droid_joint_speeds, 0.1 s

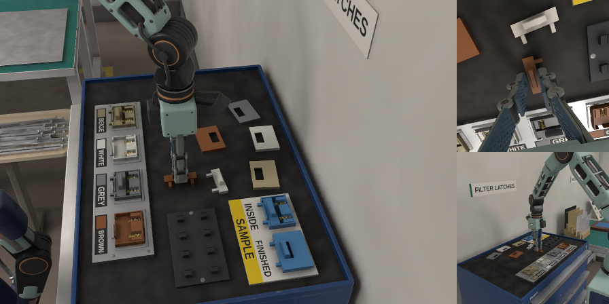R joints 0 34 -19 102 14 46 -27, 506 -127 31, -1 0 -100, 2 -100 0, 20. Torso joints 434. Camera 454 -837 716, 15 73 -67, 98 -18 2

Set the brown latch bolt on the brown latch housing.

[0.00, 0.00, 0.00, 0.00, 0.00, 0.00, 0.00, 0.95, 0.000]
